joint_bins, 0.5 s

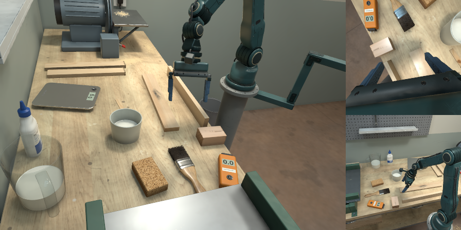R joints 33 15 127 -23 28 -50, 361 -114 129, 30 21 -93, 51 -86 -3, 110. Camera 1043 102 554, -76 -29 -58, -44 89 12

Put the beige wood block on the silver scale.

86 140 158 134 77 117 255
